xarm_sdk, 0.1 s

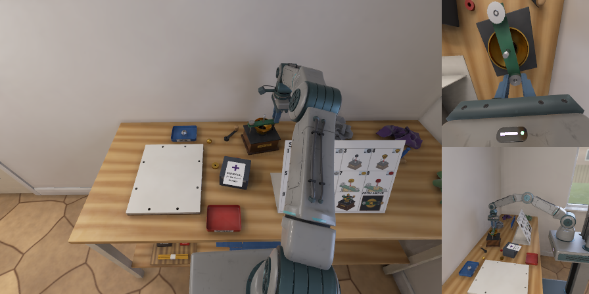R 733 -145 160, 0 0 -100, 100 0 0, 25. Base. Head -3 49. Camera 2 146 801, 66 -3 -75, -5 -100 0
arm.set_servo_cartesian([732.5, -144.7, 159.6, 179.9, -0.2, 89.9])
arm.set_gripper_position(189)
base.move(0.0, 0.0, 0.0)
head.move(-2.9, 48.7)

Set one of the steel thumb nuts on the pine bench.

arm.set_servo_cartesian([732.9, -144.7, 160.4, 179.9, -0.2, 121.9])
arm.set_gripper_position(0)
